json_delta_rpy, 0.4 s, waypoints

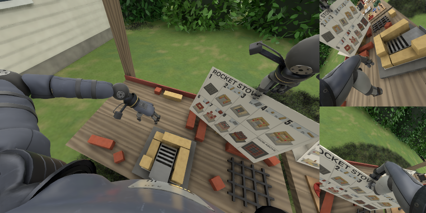R 481 -297 1160, -1 0 -100, 77 -64 0, 0, tips 15 38 124, 24 50 125, 5 51 124, -10 43 56, -22 42 51. L 395 139 949, 0 1 -100, -8 100 1, 77, tips 15 -1 125, 24 -93 126, 6 -93 126, -10 -40 66, -21 -39 59. Base. Camera 123 15 1464, 59 12 -80, 21 -98 0

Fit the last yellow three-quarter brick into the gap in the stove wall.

{"right": {"position": {"x": 0.1, "y": -0.1, "z": 0.8}, "thumb": {"thumb_x": 2.0, "thumb_y": 20.1, "thumb_z": -8.0}, "index": {"index_x": -3.5, "index_y": -9.0, "index_z": -3.7}, "middle": {"middle_x": 0.3, "middle_y": -7.4, "middle_z": -4.3}, "ring": {"ring_x": -0.5, "ring_y": -0.5, "ring_z": 0.5}, "little": {"little_x": 0.6, "little_y": -0.4, "little_z": 0.3}}, "left": {"position": {"x": 116.8, "y": -38.5, "z": -13.4}, "rotation": {"roll": 0.1, "pitch": -0.3, "yaw": 28.2}, "grip": 0.81, "thumb": {"thumb_x": 0.1, "thumb_y": 0.4, "thumb_z": 0.0}, "index": {"index_x": 0.0, "index_y": -0.3, "index_z": 0.0}, "middle": {"middle_x": 0.0, "middle_y": -0.3, "middle_z": 0.0}, "little": {"little_x": -0.4, "little_y": 0.0, "little_z": -0.6}}, "base": {"forward": -0.1, "left": 0.0, "turn_left": 0.0}}
